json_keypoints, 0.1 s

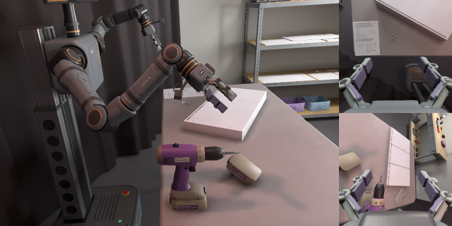R 641 -517 1071, 66 -46 -60, 2 -78 63, 106. L 425 338 1113, 42 4 -91, 1 -100 -4, 106. Camera 469 -1219 1357, -1 92 -39, 100 -2 -6
{"right": {"points": [562.1, -462.1, 1142.3, 639.8, -468.2, 1031.5, 642.4, -566.5, 1110.2]}, "left": {"points": [374.7, 333.4, 1221.4, 425.9, 275.1, 1110.3, 424.4, 401.0, 1115.0]}}

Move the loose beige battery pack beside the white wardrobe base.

{"right": {"points": [592.4, -424.7, 1060.1, 682.1, -423.7, 958.6, 647.4, -535.5, 1004.9]}, "left": {"points": [374.3, 333.6, 1221.2, 425.6, 275.2, 1110.2, 424.1, 401.1, 1114.7]}}
